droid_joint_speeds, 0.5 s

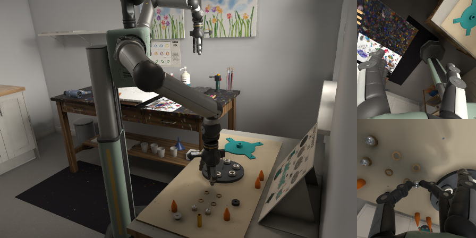R joints 69 75 -104 101 -57 -10 16, 389 -459 873, -1 3 -100, -14 99 3, 13, tips 0 -17 144, 23 89 140, 0 14 146, -23 90 140. L joints -8 134 17 113 -74 42 -140, 425 388 1311, 0 0 -100, 0 -100 0, 126, tips 0 76 145, 23 -74 147, 0 -74 147, -23 -74 147. Torso joints 876. Base. Camera 267 -1434 1491, 0 94 -33, 100 -2 -5

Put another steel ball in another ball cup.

[0.00, -0.39, 0.00, 0.28, -0.13, -0.26, 0.62, 1.00, 0.000, 0.000, 0.000, 0.000, -0.001, 0.000, 0.000, 0.000, 0.000, 0.000, -0.003, 0.002, 0.00, -0.01, 0.00, 0.01, 0.00, -0.01, 0.01, 0.00, 0.000, 0.000, 0.000, 0.000, 0.000, 0.000, 0.000, 0.000, 0.000, 0.000, 0.000, 0.000, 0.003, 0.000, 0.000, 0.000]
